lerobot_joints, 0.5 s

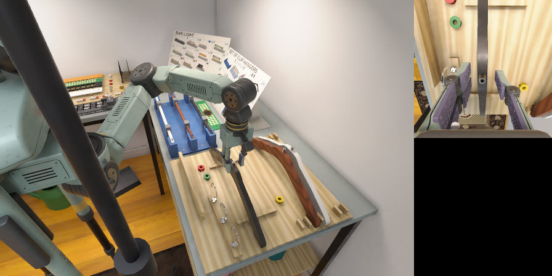R joints -53 110 73 112 65 97 29, 639 -57 146, 0 0 -100, 100 -4 0, 38. Torso joints 603. Base. Camera 376 -520 681, 27 73 -63, 93 -37 -3
{"j1.pos": -53.2, "j2.pos": 110.3, "j3.pos": 73.3, "j4.pos": 112.4, "j5.pos": 64.6, "j6.pos": 96.8, "j7.pos": 28.6, "grip.pos": 32, "t1.pos": 602.6, "forward.pos": 0.0, "left.pos": 0.0, "turn_left.pos": 0.0}

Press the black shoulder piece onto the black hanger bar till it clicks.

{"j1.pos": -53.5, "j2.pos": 108.0, "j3.pos": 76.7, "j4.pos": 115.2, "j5.pos": 68.0, "j6.pos": 93.9, "j7.pos": 27.8, "grip.pos": 32, "t1.pos": 602.7, "forward.pos": 0.0, "left.pos": -0.1, "turn_left.pos": 0.0}
